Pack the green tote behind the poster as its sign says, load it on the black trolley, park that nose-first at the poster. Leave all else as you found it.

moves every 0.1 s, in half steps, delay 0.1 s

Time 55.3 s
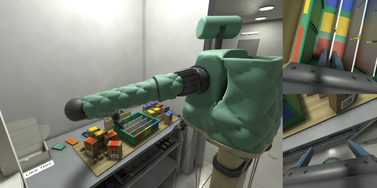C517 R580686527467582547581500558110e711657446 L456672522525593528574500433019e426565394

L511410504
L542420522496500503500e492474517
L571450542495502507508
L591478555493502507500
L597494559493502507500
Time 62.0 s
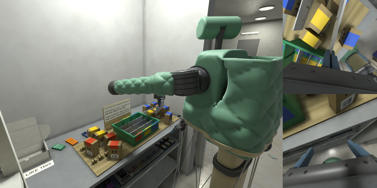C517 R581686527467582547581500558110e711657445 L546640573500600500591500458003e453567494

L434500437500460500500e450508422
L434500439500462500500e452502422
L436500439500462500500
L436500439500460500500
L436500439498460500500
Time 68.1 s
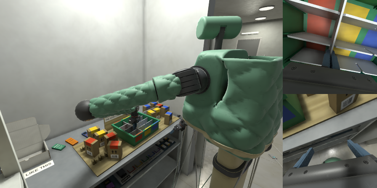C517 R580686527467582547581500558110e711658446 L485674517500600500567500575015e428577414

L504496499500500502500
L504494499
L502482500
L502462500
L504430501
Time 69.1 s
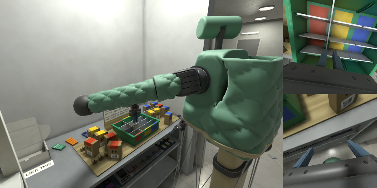C517 R581686527467582547581500558110e711657446 L487657522500600501573500568018e426570417

L525498571500538500500
L525498571500540500500
L524498567500538500500e513498577
L524498569500538500500
L525498573500540500500
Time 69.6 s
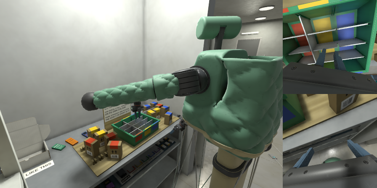C517 R580686527467582547581500558110e711657445 L492656540500600500592500540026e428571437

L525500571500540500500
L525498571502540502500
L523498571502540502500
L525498571500538500500e525496573
L525498571500538500500e527492575
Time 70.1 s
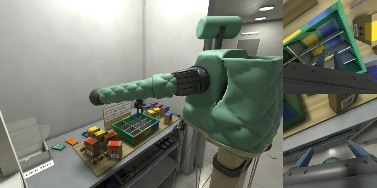C517 R580686527467582547581500558110e711657445 L497657559500600500600500505026e433571455

L525498571500540500500
L523498571500540500500
L524498569500540500500
L524498569502538502500
L524498569502538502500
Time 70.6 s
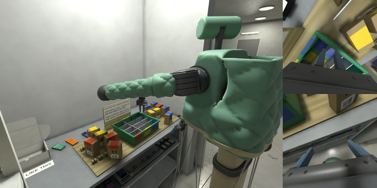C517 R580686527467582547581500558110e711657445 L503657578500600499596500470026e441570473

L525498571500540500500
L525498571500538500500e544498568
L522500570500538500500e543498562
L521504562502538500500e543502558
L518512552502534500500
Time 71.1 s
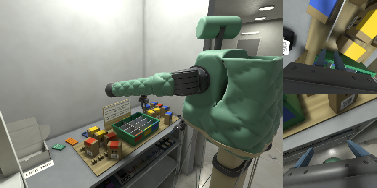C517 R581686527467582547581500558110e711657445 L508658596500600499580500439026e450569490

L511522537502522502500
L507528517
L503520504500500500500
hold
hold
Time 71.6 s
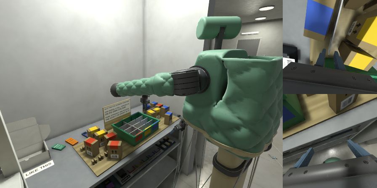C517 R581686527467582547581500558110e711657445 L511663605500600500569500427026e457572497

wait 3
L500498498
hold
L499498496
hold
hold
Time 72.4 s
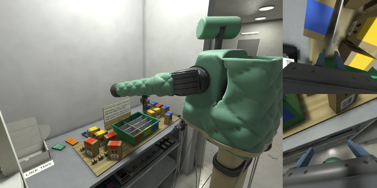C517 R581686527467582547581500558110e711657445 L510664605500600500569500428026e457572496

L502508498
L502520498
L502536498
L500544500
L500542500
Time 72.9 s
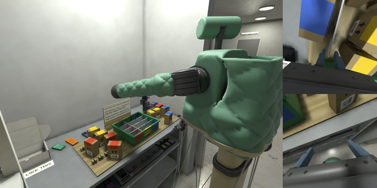C517 R581686527467582547581500558110e711657445 L511669604500600500569500428026e457575497

L500530498e513516508
L500514498
hold
hold
L502496498500500500474
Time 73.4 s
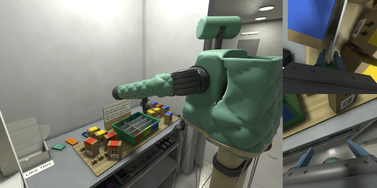C517 R581686527467582547581500558110e711657445 L510675605500600500569500428026e459578497

hold
hold
hold
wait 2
L500494498
L500480498
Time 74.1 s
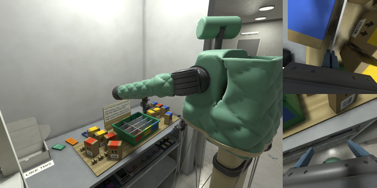C517 R581686527467582547581500558110e711657445 L511675605500600500569500428003e459578497

L500460498
L502428498
L501402496e484454500
L501384496e482444501
L503384492500498500500e481444497
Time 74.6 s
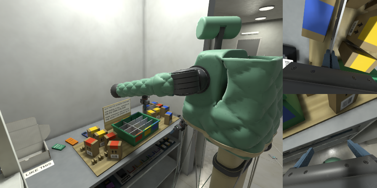C517 R581686527467582547581500558110e711657445 L510662605500600500569500428003e456572496

L503404477500490500500e478458485
L502426461500482500500e474472475
L505456451500472500500e476488471
L504474447500464500500e478494471
L506490443500460500500e477502467
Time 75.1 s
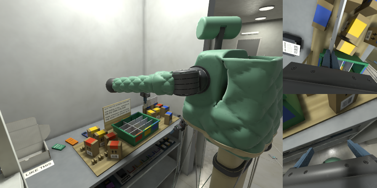C517 R581686527467582547581500558110e711657445 L511641598500600500577501436003e449561491

L505498437500460500500e474508459
L507500434500462498500e476508461
L507498434500460498500e478510461
L506498432500460500500
L507500434498462500500
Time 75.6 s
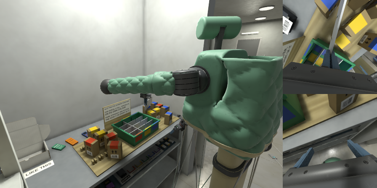C517 R581686527467582547581500558110e711657445 L512640582500600501595500468003e442561480

L506500432498460500500
L507500434500460500500
L507500434500460500500
L507498434500462500500e482508458
L508498432500460500500e482504458
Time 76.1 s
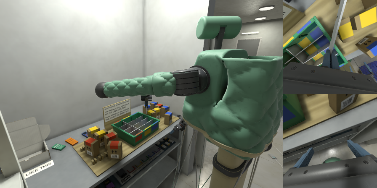C517 R581686527467582547581500558110e711657445 L514641564500600500600500506003e436565466

L507500434500460500500
L509500434500460500500
L509500434500462500500
L507498434500460500500
L507498436500460500500
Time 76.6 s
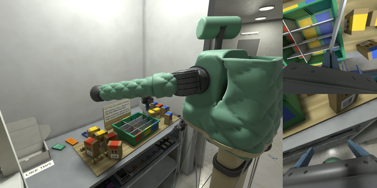C517 R580686527467582547581500558110e711658445 L515641547499600500591500541003e432567454

L507500434500460500500
L509502434500460500500e489510453
L507506440500462500500e492508459
L507512450498466500500
L505522467498478500500
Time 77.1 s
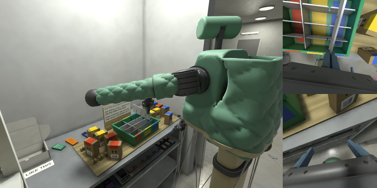C517 R580686527467582547581500558110e711657445 L516642532500600501574500568003e429569444

L503528481
L503522492
hold
hold
hold
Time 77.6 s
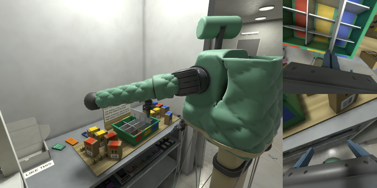C517 R580686527467582547581500558110e711657445 L517647527500600500567501574003e430573440

hold
hold
L504496501
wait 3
L506506497
L509516495
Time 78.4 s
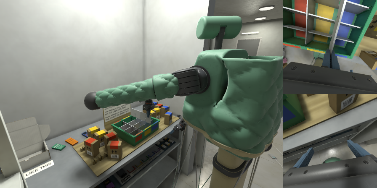C517 R580686527467582547581500558110e711657445 L517647527500600500567501574003e430573440

L507526495502500498500
L504530497
L502528498500500500500
L504522499
L504510499
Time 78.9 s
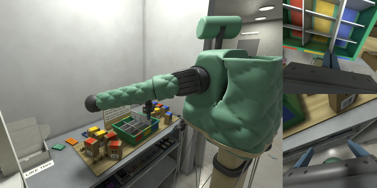C517 R580686527467582547581500558110e711657445 L518654527500600500567500574003e431577440

hold
L502498500
hold
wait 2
L504508499
L504522499e503506506
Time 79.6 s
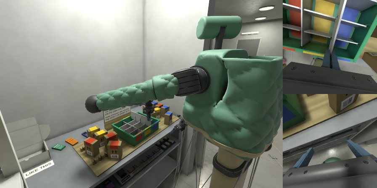C517 R580686527467582547581500558110e711657445 L518656527500600500567500574003e431578440

L502532500
L502536502
L502540500
L502540500
L502538500
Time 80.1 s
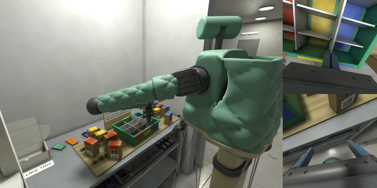C517 R580686527467582547581500558110e711657445 L518666527500600500567500574003e432582440

L504538499
L504530499
L504524499e505510503
L502512500e501500504
hold
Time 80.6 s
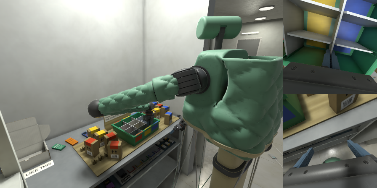C517 R580686527467582547581500558110e711657445 L518674527500600500567500574003e434586440

hold
hold
L502498500
hold
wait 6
L502498500500500500515
